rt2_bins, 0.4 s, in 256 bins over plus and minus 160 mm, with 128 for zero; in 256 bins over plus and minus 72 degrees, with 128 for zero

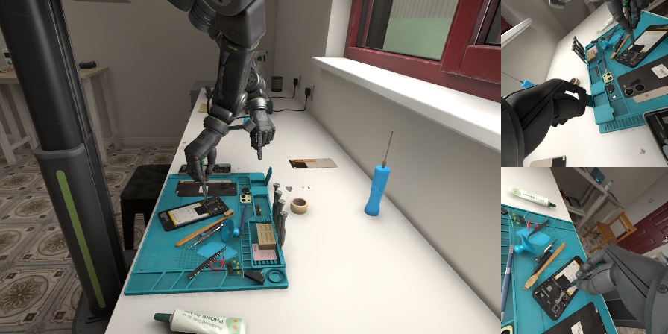R 245 -261 843, 0 -2 -100, -88 -48 0, 1, tips 11 32 104, 20 47 105, 5 45 105, -8 34 52, -18 34 47. L 421 -119 842, -6 0 -100, -13 99 1, 0, tips 28 -65 79, 24 -89 104, 5 -33 54, -8 -32 49, -18 -31 46. Base. Camera 189 -866 1180, 24 86 -45, 96 -26 2

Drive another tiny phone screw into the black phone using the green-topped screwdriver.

0 128 128 128 128 128 77 255 128 128 128 128 128 128 128 128 128 128 128 128 128 128 128 128 128 128 128 128 128 255 128 128 128 128 128 128 128 128 128 128 128 128 128 128 128 128 128 128
